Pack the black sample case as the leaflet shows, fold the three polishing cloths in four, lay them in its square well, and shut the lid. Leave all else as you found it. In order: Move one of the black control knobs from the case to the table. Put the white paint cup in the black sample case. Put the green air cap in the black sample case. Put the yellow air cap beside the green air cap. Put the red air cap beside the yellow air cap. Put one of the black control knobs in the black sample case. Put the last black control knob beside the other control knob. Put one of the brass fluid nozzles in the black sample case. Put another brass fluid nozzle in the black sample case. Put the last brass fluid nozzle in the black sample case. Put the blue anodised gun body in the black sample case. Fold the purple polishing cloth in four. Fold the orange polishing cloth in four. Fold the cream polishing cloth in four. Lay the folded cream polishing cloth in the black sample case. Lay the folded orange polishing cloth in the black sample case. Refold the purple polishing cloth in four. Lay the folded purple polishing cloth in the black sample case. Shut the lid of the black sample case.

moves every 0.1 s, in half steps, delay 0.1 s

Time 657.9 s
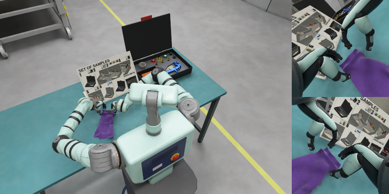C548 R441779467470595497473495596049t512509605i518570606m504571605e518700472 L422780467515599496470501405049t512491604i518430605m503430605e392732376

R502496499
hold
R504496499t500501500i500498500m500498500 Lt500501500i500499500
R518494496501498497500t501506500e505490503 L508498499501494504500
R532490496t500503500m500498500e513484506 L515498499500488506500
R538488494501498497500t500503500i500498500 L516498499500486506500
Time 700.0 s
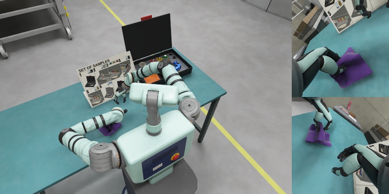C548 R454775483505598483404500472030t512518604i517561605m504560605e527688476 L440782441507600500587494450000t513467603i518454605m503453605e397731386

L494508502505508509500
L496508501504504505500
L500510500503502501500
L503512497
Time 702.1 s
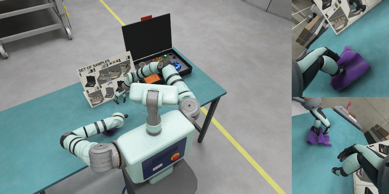C548 R454775483505598483404500472030t512518604i517561605m504560605e527688476 L438789442500600505583502445000t513467603i518454605m503453605e398735383

hold
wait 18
L501500497497500497500
L501506497496500495500
L500506500496500495500
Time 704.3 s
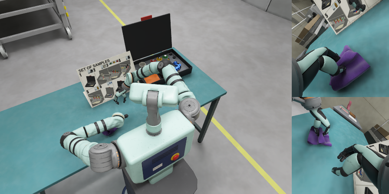C548 R454775483505598483404500472030t512518604i517561605m504560605e527688475 L438789442501600503583501445000t513467603i518454605m503453605e398735383

L500504500
L501504497
Li499512495
Lt502486494
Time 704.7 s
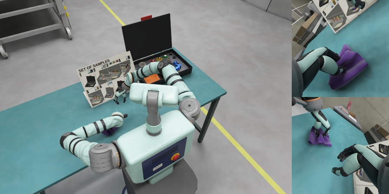C548 R454774483505598483404500472030t512518604i517561605m504560605e527688475 L438790442503600502583498445000t513466603i518454605m503453604e398735383

R499498498 Lm501506498
hold
L501502497
R501496497
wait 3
L499502498t501488495i499510496m500504498
L498502501t500494498i499505498m500501499
L496502501t500505501i499495500m500494500
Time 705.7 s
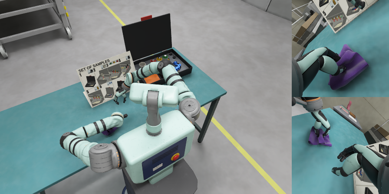C548 R454774483505598483404500472030t512518604i517561605m504560605e527688475 L438790442503600502583498445000t513467603i518454605m504454605e398735383

L494502502t500506502i499494501m500495501
L494502502t500510502i500490501m499491502
L494500502t500510501i500491501m499491502
L494502502t500512500i500489500m499489501
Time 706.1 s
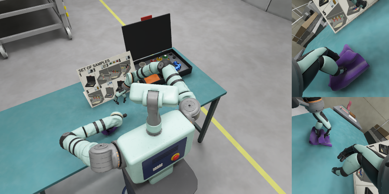C548 R454774483505598483404500472030t512518604i517561605m504560605e527688475 L437790443504600502583498445008t513471604i517450605m504450604e397735383

L494502502t500511500i500491500m500489501
L496502501t499511500i500491500m500489501
L496502501t499510500i500492500m500489501
L495502504t500513500i500489500m500486501
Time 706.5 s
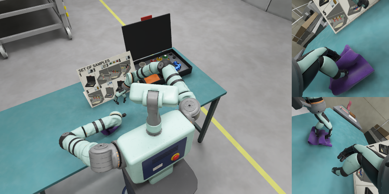C548 R454774483505598483404500472030t512518604i517561605m504560605e527688475 L436790443504600502583498445026t513480604i517440605m503442604e397735382

L495502504i500492500
L494502502t500509500i500489500m501485501
L494502502t500501501
L494502502t500501500i501491499m500487500
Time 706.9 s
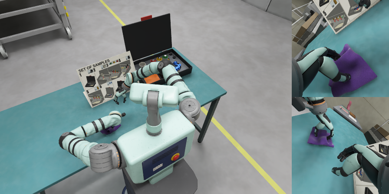C548 R454774483505598483404500472030t512518604i517561605m504560605e527688475 L435790444503600502583498445051t513493604i517429605m503431604e397734382

L494502502i501494499m500489500
L494504502t500504500i500497500m500489500
L494504502t500505500i500503501m500492501
L496502499i500505501
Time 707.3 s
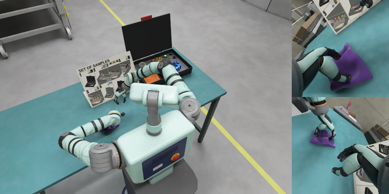C548 R454774483505598483404500472030t512518604i517561605m504560605e527688475 L434790445503600502583499445060t512494604i518420604m504421604e396734382

L497502499i500504501m500496502
Lt501503500m499498501
Lt500499500i500502500
Lt500492500i500505500m500502501
Lt500486500i499508500m500505501
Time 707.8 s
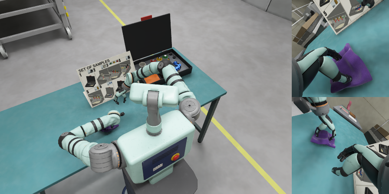C548 R454774483505598483404500472030t512518604i517561605m504560605e527688475 L433790446503600502583499445061t513496604i518426605m504420604e396734382

Lt501484499i499510500m500507501
Lt501489499m500507500
Lt500495499m500508500
Lt500499500i500503499m500507500
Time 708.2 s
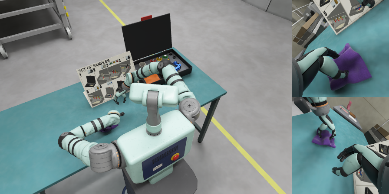C548 R454775483505598483404500472030t512518604i517561605m504560605e527688475 L433790446503600502583499445038t513481604i517436605m504424604e396734382

Lt500501501i500502500m500506501
Lt500502501
hold
Lm500504501
L501498497500500500500
Lt500502500i501498500m500502501
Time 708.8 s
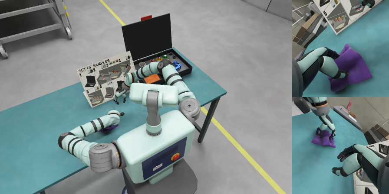C548 R454774483505598483404500472030t512518604i517561605m504560605e527688475 L433790446503600502583499445036t513482604i517438605m504430605e396734382

L501502497499500498500t499506500i501494500m500499500
L503504497t500511500i500490500m500496500
Lt500511500i500491500
Lt500509500i500494500m500496501
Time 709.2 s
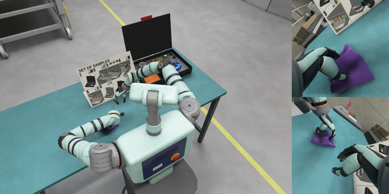C548 R454774483505598483404500472030t512518604i517561605m504560605e527688475 L433790446503600502583499445047t513489605i518431605m504429604e396734382

Lt500506500i500495500m500496501
Lt500503500
Lm499496501
hold
L499500498m499496502
Lt500500499
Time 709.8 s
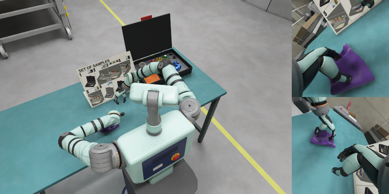C548 R454774483505598483404500472030t512518604i517561605m504560605e527688475 L433790446503600502583499445057t513496605i518426605m503427605e396734382

Lt500499500
L501500497i500501500m500496501
hold
L499500498
L499498498
hold
Lm501497500
L501496497m501498500
L501492497
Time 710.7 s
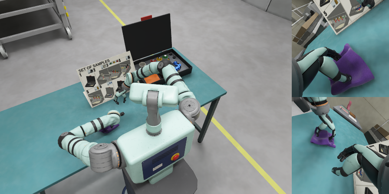C548 R454774483505598483404500472030t512518604i517561605m504560605e527688475 L433790446503600502583499445057t513495605i518426605m503425606e396734382

L500484500
L502474499t500496500i500502500m500501499
L502468499t500491500i500506500m500503499
L501464497t500486499i500509500m500505499
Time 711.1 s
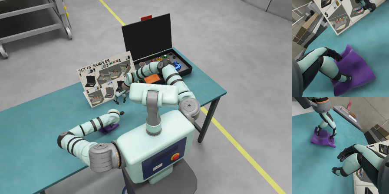C548 R454775483505598483404500472030t512518604i517561605m504560605e527688475 L433788446503600502583498445058t513495605i518426605m504423606e395732382

L501468497t500503500i500498500m499502500
L502474499t500508500
L502482499
Lm500499500
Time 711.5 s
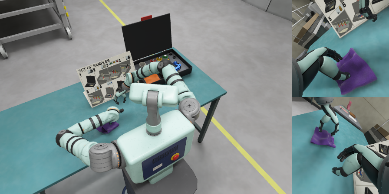C548 R454774483505598483404500472030t512518604i517561605m504560605e527688475 L433781446503600502583498445050t513491605i518428606m503427605e394729383

hold
hold
L501498497500502500500
L499496496500514500500
L497494497500528500500i500501500m500501500
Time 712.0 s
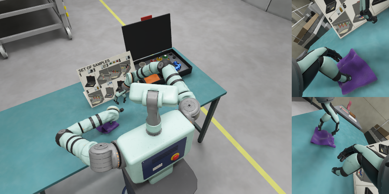C548 R454775483505598483404500472030t512518604i517561605m504560605e527688475 L433780446503600502583498444056t513495605i518427605m503426605e394729383

L497492497502534499500
L497492497502534499500t500499500
L497494497501534502500
L499494496501534502500
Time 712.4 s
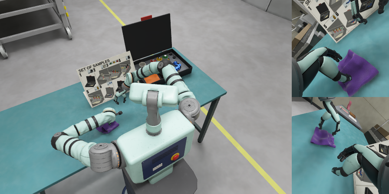C548 R454774483505598483404500472030t512518604i517561605m504560605e527688475 L432779445504600502570499428055t513495604i518427605m503427605e390727378

L499494496502534499500
L497494497502532499500t500499500
L497492497500532500500t500495500i500503500m500502500
L497492497500534500500t500499500i500501500m500501500e483476480
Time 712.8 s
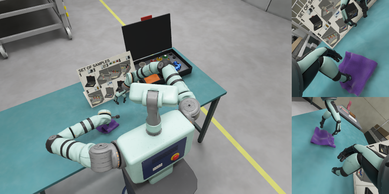C548 R454775483505598483404500472030t512518604i517561605m504560605e527688475 L431778445503600501546500411054t513494604i518427605m503427605e387725372

L497494497502534499500
L497494497500534500500t500501500m500501500
L497494497500534500500
L497496499499534498500t500499500m500500501
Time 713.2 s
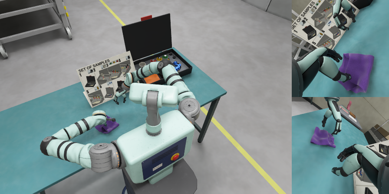C548 R454775483505598483404500472030t512518604i517561605m504560605e527688476 L430777444503600501521500402051t513492605i518429605m503428605e383720367

L499498498499534498500i500501500m500501500
L497498499500534500500i501500500m501500500
L497498499500534500500t500495500i500503500m500502500
L497498499500534500500t500499500i500501500m500501500
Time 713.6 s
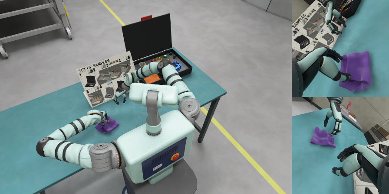C548 R454774483505598483404500472030t512518604i517561605m504560605e527688476 L430778444504600500498500400050t513492605i518429605m503429605e381716364

L497496499500534500500t500496500i500503500m500502500
L497496499500534500500t500501500i500501500m500501500
L497498499500534500500
L498496501500534500500t500501500
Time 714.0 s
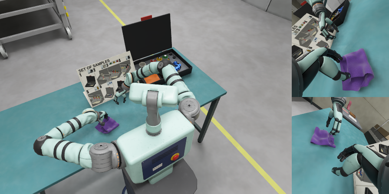C548 R454775483505598483404500472030t512518604i517561605m504560605e527688476 L429778444503600499472500404046t513489605i518431605m504430605e380712364

L498496501500530500500
L500496500500524500500
L502496499500518500500e504494511
L501498497500512500500
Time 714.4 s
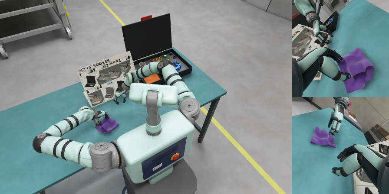C548 R454775483505598483404500472030t512518604i517561605m504560605e527688476 L428777445503600498450500414046t513490605i518431605m504431605e381709366

L501498497500506500500
hold
hold
L504506501501500502500
